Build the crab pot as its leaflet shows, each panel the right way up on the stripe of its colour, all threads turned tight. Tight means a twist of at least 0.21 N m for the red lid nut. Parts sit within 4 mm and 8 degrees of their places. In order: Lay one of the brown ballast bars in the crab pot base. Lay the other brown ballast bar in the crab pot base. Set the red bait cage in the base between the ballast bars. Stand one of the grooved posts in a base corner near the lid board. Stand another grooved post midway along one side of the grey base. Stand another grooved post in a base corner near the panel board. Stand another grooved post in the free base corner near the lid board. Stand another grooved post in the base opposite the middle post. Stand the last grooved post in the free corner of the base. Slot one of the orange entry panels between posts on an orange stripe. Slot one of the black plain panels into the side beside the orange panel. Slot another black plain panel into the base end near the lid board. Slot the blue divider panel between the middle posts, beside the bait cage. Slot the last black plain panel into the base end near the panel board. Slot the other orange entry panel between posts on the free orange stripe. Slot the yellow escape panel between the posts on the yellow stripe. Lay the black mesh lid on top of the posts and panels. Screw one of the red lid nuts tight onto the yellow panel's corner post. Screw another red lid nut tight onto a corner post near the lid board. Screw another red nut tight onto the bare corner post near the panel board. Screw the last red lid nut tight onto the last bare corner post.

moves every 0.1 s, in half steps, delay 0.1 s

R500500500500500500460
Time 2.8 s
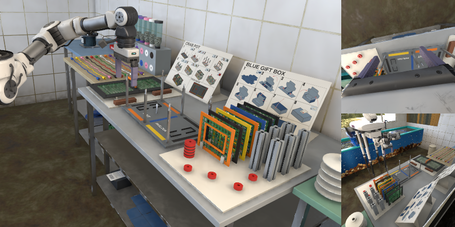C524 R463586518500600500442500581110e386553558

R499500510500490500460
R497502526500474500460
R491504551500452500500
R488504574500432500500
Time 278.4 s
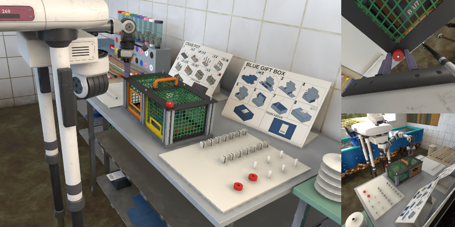C524 R455604595500600500533500405035e372551559

R500500500500376500500e500500500
R500500500500376500500e500500500
R500500500502376500500e500506502
R500500500502376500500e500498498
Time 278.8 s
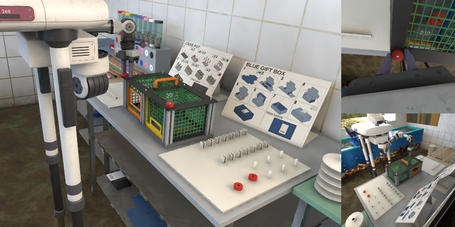C524 R454604595500600500590500456035e372551559

R500502500500378500500e500500500
R500500500500378500500e502492498
R500500500500376500500e500504502
R500500500500376500500e500500500
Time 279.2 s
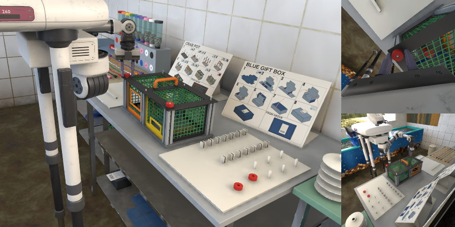C524 R454604595500600500590500543035e372551559

R500500500500376500500e500504502
R500500500500376500500
R500500500500376500500e500494498
R500500500500384500486e502492498
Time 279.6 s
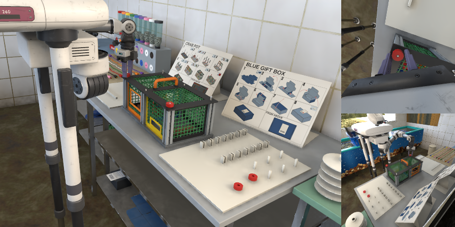C524 R454604595500600500523500597035e372549558

R500500500500426500500
hold
R500500500500496500500
hold
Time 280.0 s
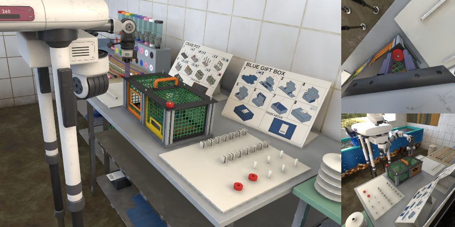C524 R454604595500600500490500600028e372548558

hold
hold
R500500500500500500490
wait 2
R500500500500550500500
R502500500500600500500
R502500500500622500500e494554523
R502500500500622500500
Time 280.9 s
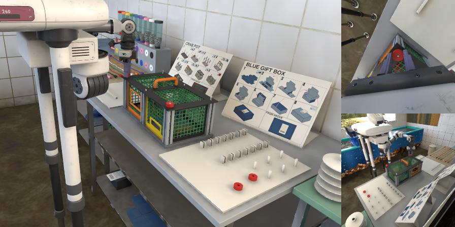C524 R454604595500600501545500589028e371555561

R502500500498624500500
R502500500498624500500e501522510
R502500500498624500500e498512504
R502500500500624500500e500496498
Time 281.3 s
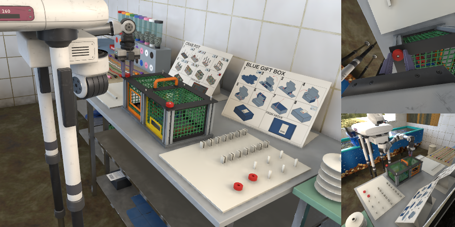C524 R454604595500600500598500521028e371561563

R502500500500624500500e500504502
R502500500498624500500e502494500
R502500500498624500500e502500502
R502500500500622500500e502492498
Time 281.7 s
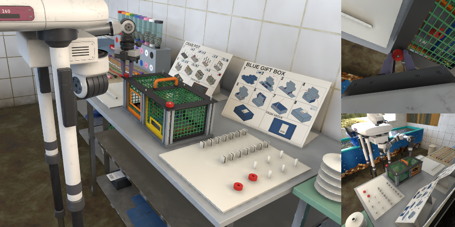C524 R454604595500600500584500445028e371561563

R504500500500622500500e502504504
R504500500500624500500e500502502
R504500500500624500500e502504504
R504500500500624500500e502496500
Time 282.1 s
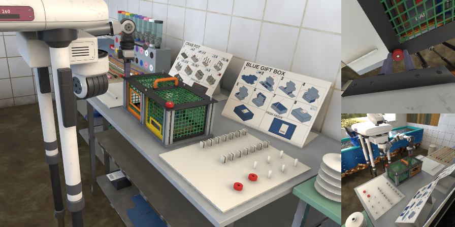C524 R454604595499600500499500400028e371561563

R504500500498624500500e502498502
R504500500498624500500e502498502
R504500498498624498500e500504502
R504500498498624498500e500496498
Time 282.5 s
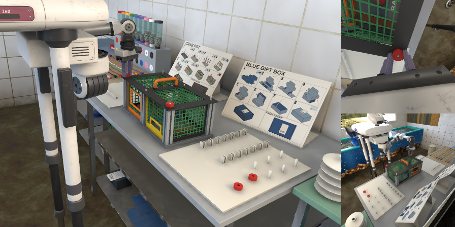C524 R454604595499600500429500430028e371561563

R504498498498624500500e500498500
R502498500500624500500e500498500
R502498500500624500500e500498500
R502498500500624500500
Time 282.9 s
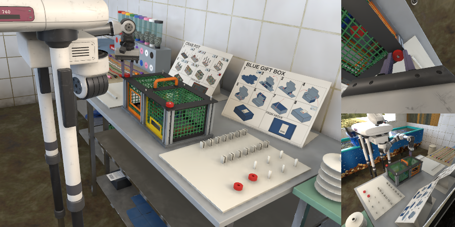C524 R454604595500600500403500523027e371561563

R502498500500624500500
R504498500500616500510
R504498500500574500508
R504498500500528500500
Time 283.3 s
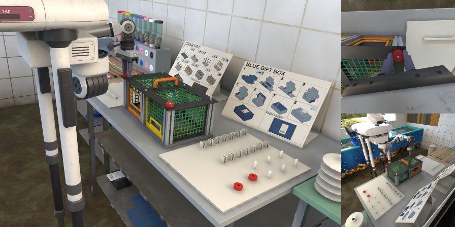C524 R454604595500600501442499582027e372568566

hold
R504498500500500500500
hold
R498500500500492500500
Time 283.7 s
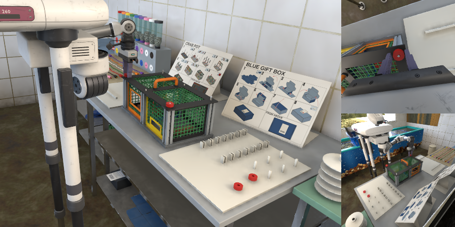C524 R455604595500600501447499585035e372568566

R500500500500454500500e497478492
R500500500500412500500
R498500500500390500500
R498500500500386500500
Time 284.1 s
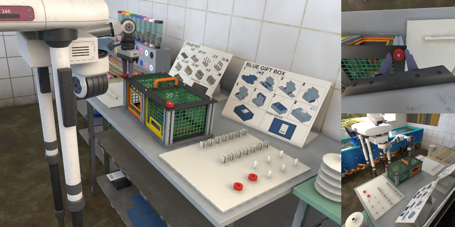C524 R455604595500600500417499555035e371563564

R500500500500386500500e500454482
R500500500500386500500
R500498500500386498500
R500500500502386498500
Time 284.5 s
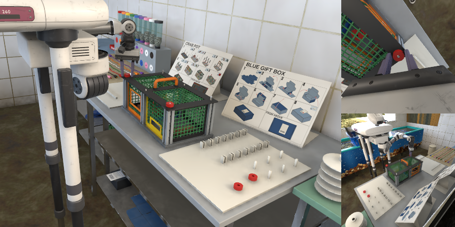C524 R454604595499600500403499476035e371553560

R500500500500386500500e501484494
R500500500500386500500e500506504
R500500502500386500500e500506504
R500500500500384500500e500500500
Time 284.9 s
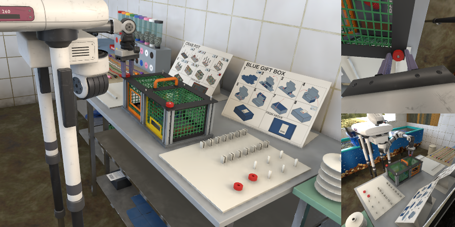C524 R454604595500600500452500412035e372552559

R500500500500384500500e500496498
R500500500500386500500e500500500
R500500500500386500500e500498498
R500500500502386500500e500502500
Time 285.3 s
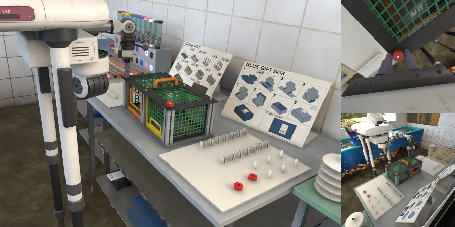C524 R454604595500600500533500405035e372551559

R500500500500386500500e500496498
R500500500500386500500e500500500
R500500500500386500500e500498500
R500500500500386500500e498502500
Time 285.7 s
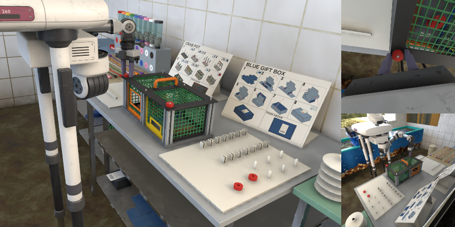C524 R454604595500600500592500460035e372551559

R500500500500386500500e500498500
R500500500500392500486e498512504
R500500500500430500500e499516506
hold
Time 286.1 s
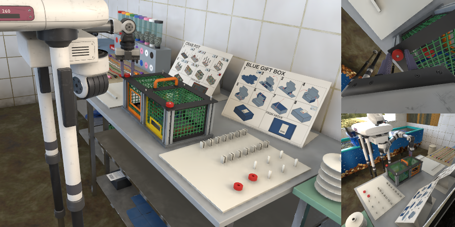C524 R454604595500600500593500536035e371553560

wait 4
R502500500500500500490
hold
hold
R502500500500544500500
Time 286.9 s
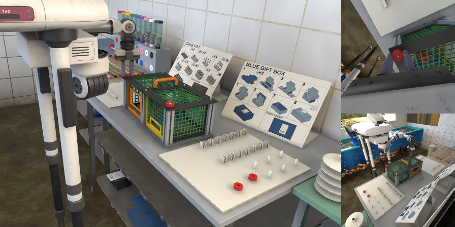C524 R454604595500600500592500538028e371553560

R502500500500588500500
R502500500500606500500
R502500500500608500500
R502500500500608500500e499516506
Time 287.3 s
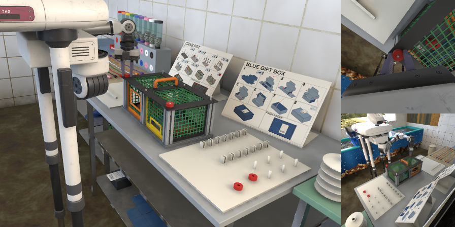C524 R454604595500600500597500474028e371560563

R502500500500606500500e500508504
R502500500500590500500e500504502
R502500500500572500500e500490496
R502500500500562500500
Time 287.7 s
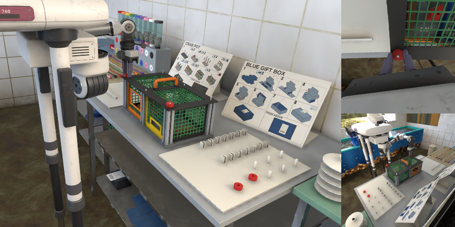C524 R454604595500600500562501421028e371560563

R502500500500560500500e500504502
R502500500500560500500
R502498500500560500500e500498500
R502498500500560500500e502486496
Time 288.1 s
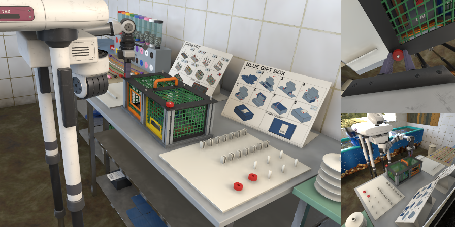C524 R454604595499600501524501403028e371561563

R502498500500560500500
R502498500498560500500
R502498500498562500500e501512506
R502498500498562500500e500486496
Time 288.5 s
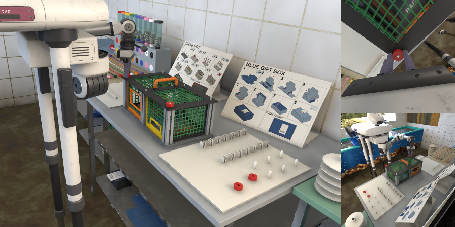C524 R454604595499600500481500402028e371562563

R502498500500558500500
R502498500500544500500e500498500
R500500500500480500500e500502500
hold
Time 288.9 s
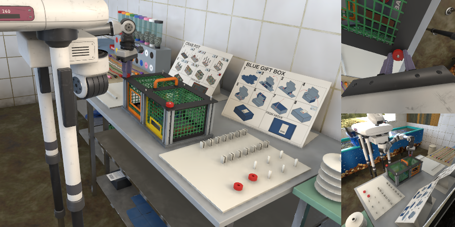C524 R454604595500600501463500407027e371561563

hold
hold
hold
R500500500500514500500
R500500500500530500500
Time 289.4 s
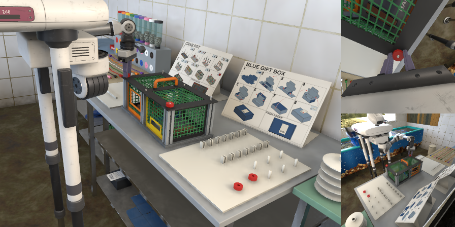C524 R454604595500600500469500405027e371561563

R500500500500540500500e500504502
R500500500500540500500e501480494
R500500500500528500500
hold
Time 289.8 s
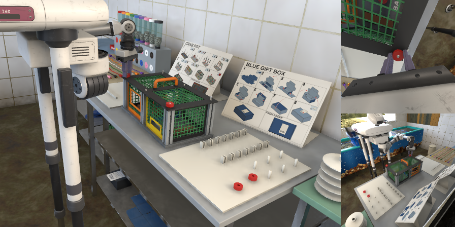C524 R454604595500600501446500416027e371559562

hold
R500500500500504500519
hold
hold
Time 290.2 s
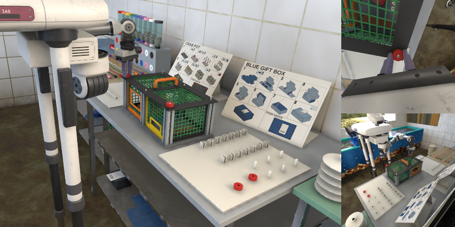C524 R454604595500600500445500416028e371559562

hold
R500496500
R500478500
R502456498
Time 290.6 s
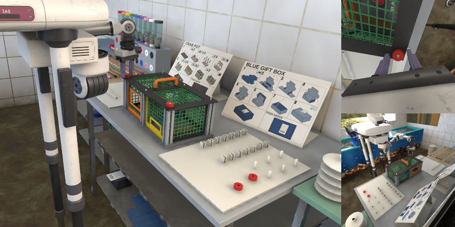C524 R454603595500600501444500417046e371559562

R507430489500498500500
R516414480500492500500e517446492
R530418461500486500500e523438491
R546438439500480500503e529462507
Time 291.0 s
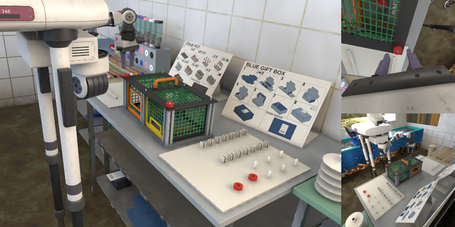C524 R456589592500600501447501415046e375549561

R558468421500476500500e535486524
R563494415500472500500e539490528
R565510413498472500500e544494534
R567518410498472500500e553500541
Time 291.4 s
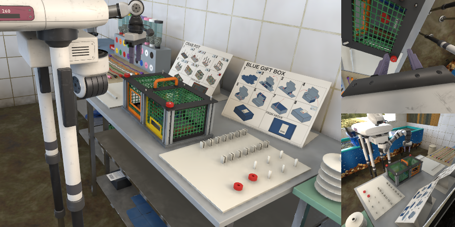C524 R468583576499600501464501407049e383546566

R567522412500472498500e561506546
R565522413500472498500e571506547
R565520411498470498500e579498542
R565520411498470500500e590488537
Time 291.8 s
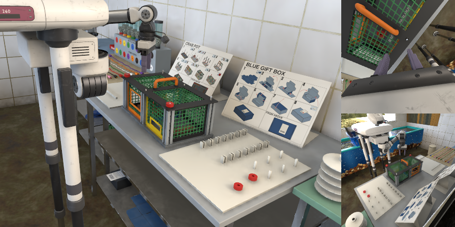C524 R482587557500600501483501401049e397546576

R567522412500472500500e598486532
R567522412500472498500e612500534
R565520411500470498500e622512533
R565520411498470498500e629512522
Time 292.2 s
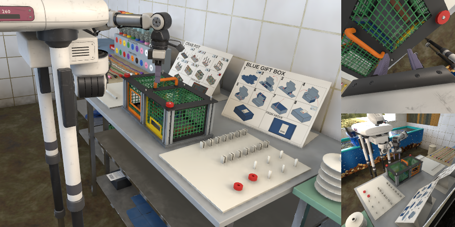C524 R496592538499600501504501400049e421545582

R565522413498472500500e636520516
R565520413500472500500e639516503
R567520412500472498500e638516489
R567520410500470498500e626504475
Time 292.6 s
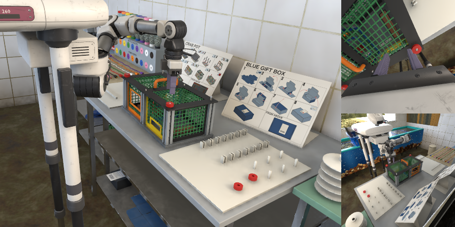C524 R509596519499600501524501403049e450548583

R565522411500470498500e625512467
R565522413500472500500e618508457
R565522413500472500500e618520451
R565520413500472498500e607514444
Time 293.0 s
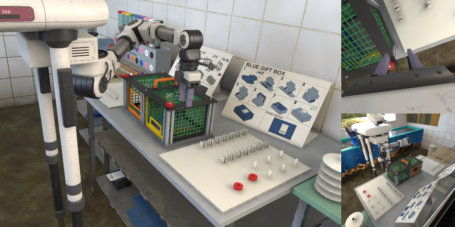C524 R523601501499600500544501410049e476550574

R565520411500472498500e594500436
R565520413500470498500e589508432
R565520413500470498500e589526428
R565522413500472498500e581522425
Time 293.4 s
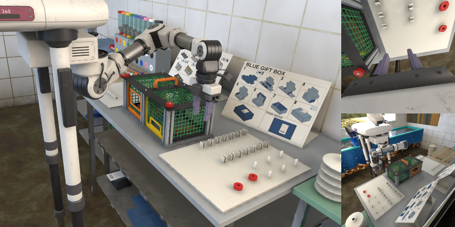C524 R536605482500600501562501422049e496553559

R565522413500472498500
R565520413498472498500
R565522415498472498500
R565528415500472500500
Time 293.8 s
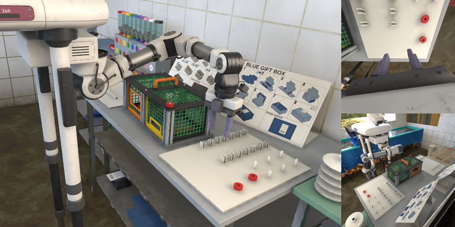C524 R550609463500600500577500436049e509554541

R560542421500474500500
R553560432500478498500
R541578451500484498500
R527586469500490498500
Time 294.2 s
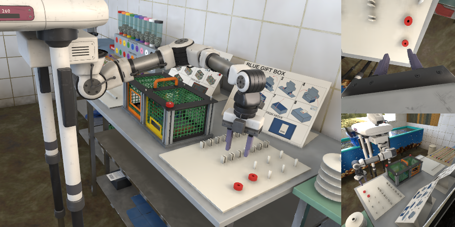C524 R561620447499600500587501450049e518560524

R513574487498494498500
R504552498
R500526502
hold
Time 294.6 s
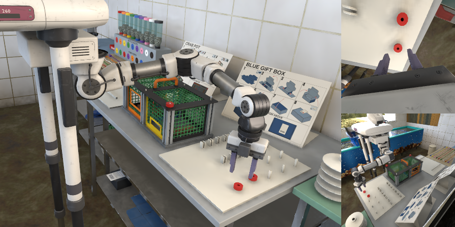C524 R563633444500600500589500454049e520566523

hold
R500500500
R500502500
R500514500
R498528500
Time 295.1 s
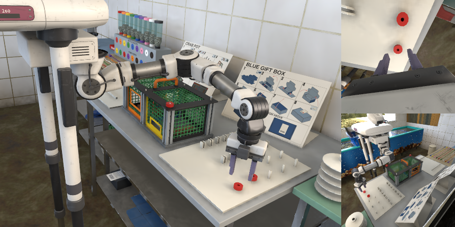C524 R564635444500600500589500454049e520566523

R498538498
R498540498
R500538500
R500530500
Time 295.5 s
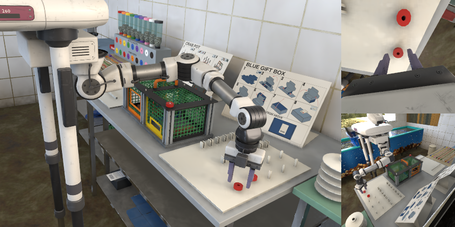C524 R563643444500600500589500454049e520570523

R500518500
hold
hold
R500498500502500500460
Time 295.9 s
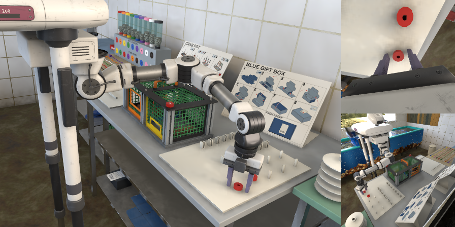C524 R563645444500600500589500454049e520572523

R500498500502500500460
R500500500500500500460
R500500500500500500460
R500500500500500500471
